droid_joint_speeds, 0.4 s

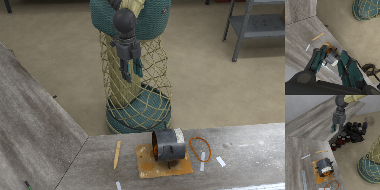R joints 151 -5 -61 118 -135 53 108, 488 -618 364, 17 -3 -99, 21 98 1, 44. Torso joints 740. Camera 1107 -1312 1191, -44 54 -71, 77 64 1

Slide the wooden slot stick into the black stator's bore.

[0.06, 0.34, 0.18, 0.19, 0.67, -0.76, -0.18, 0.61, 0.002]
